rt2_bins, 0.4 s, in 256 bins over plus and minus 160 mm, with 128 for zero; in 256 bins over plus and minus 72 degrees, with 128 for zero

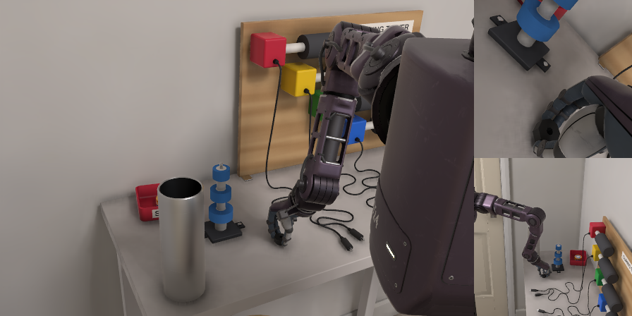R 182 -481 20, 0 0 -100, 52 -85 0, 21, tips 13 22 105, 20 56 105, 5 57 105, -8 34 51, -18 33 46. Base. Camera 255 379 642, 3 -89 -45, -100 -4 2

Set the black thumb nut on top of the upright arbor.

0 133 126 178 128 128 136 235 128 128 128 128 128 128 128 127 127 128 128 127 128 129 127 128 128 128
